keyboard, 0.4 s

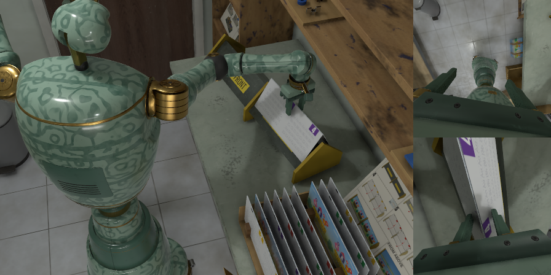R 290 1187 1194, 1 100 0, -89 1 -46, 41. L -429 962 1364, 0 100 0, 99 0 -16, 110. Base. Camera 1357, -1 74 67, 100 2 0

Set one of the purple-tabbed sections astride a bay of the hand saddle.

R> f3 z40
